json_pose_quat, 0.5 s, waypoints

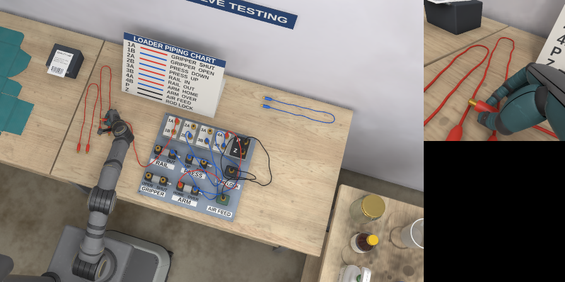R 633 183 9, -12 56 -82, 98 20 -1, 3, tips 13 29 104, 14 51 105, 6 37 54. Base. Camera 109 -419 1957, 28 7 -96, 30 -95 2
{"arm": {"position": [0.633, 0.183, 0.009], "rotation": [0.233, -0.605, -0.739, -0.186], "gripper": 0.003, "thumb": [0.013, 0.029, 0.104], "index": [0.014, 0.051, 0.105], "middle": [0.006, 0.037, 0.054]}, "base": [0.000, 0.000, 0.000]}

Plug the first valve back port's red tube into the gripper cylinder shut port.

{"arm": {"position": [0.634, 0.183, 0.009], "rotation": [0.232, -0.600, -0.742, -0.189], "gripper": 0.006, "thumb": [0.013, 0.026, 0.104], "index": [0.013, 0.053, 0.105], "middle": [0.006, 0.037, 0.053]}}
